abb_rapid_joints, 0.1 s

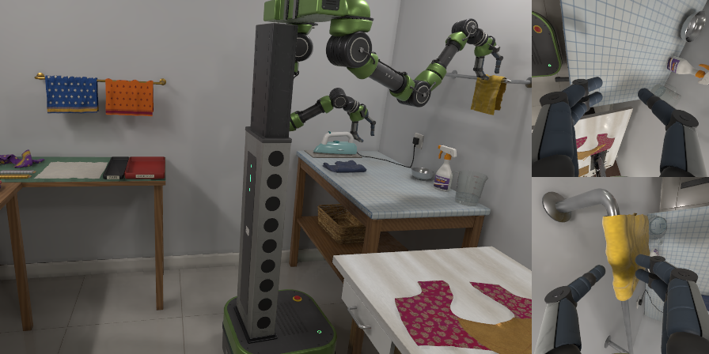R joints -10 62 83 -15 -78 -170, 819 -134 1445, 47 -4 -88, -88 9 -47, 42, tips 0 -30 145, 12 29 146, -12 29 147. L joints -27 -23 146 -24 -61 -152, 415 116 1121, 43 -8 -90, 90 2 43, 49, tips 0 34 146, 12 -33 147, -12 -33 146. Torso joints 757. Base. Camera -644 -1540 1478, 31 90 -30, 95 -31 6
T_ROB_R: MoveAbsJ [-10.1,61.6,82.9,-14.8,-77.7,-170.3], vmax, fine, tool0;
T_ROB_R: g_MoveTo 41.6;
T_ROB_R: Set_thumb [0.0,-29.9,145.3];
T_ROB_R: Set_index [11.5,28.8,146.4];
T_ROB_R: Set_middle [-11.5,28.6,146.7];
T_ROB_L: MoveAbsJ [-26.8,-23.4,146.2,-24.4,-61.5,-152.3], vmax, fine, tool0;
T_ROB_L: g_MoveTo 49.5;
T_ROB_L: Set_thumb [0.0,33.9,145.6];
T_ROB_L: Set_index [11.5,-32.8,146.7];
T_ROB_L: Set_middle [-11.5,-32.7,146.5];
Set_torso [756.8];
Set_base [0.0,0.0,0.0];

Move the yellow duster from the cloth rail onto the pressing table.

T_ROB_R: MoveAbsJ [-9.9,60.7,81.9,-14.7,-75.7,-169.8], vmax, fine, tool0;
T_ROB_R: Set_thumb [0.0,-30.0,145.2];
T_ROB_R: Set_index [11.5,29.2,146.7];
T_ROB_R: Set_middle [-11.5,28.4,146.8];
T_ROB_L: MoveAbsJ [-26.9,-23.4,146.2,-24.5,-61.5,-152.3], vmax, fine, tool0;
T_ROB_L: g_MoveTo 50.0;
T_ROB_L: Set_thumb [0.0,34.1,145.7];
T_ROB_L: Set_index [11.5,-32.5,146.7];
T_ROB_L: Set_middle [-11.5,-32.6,146.5];
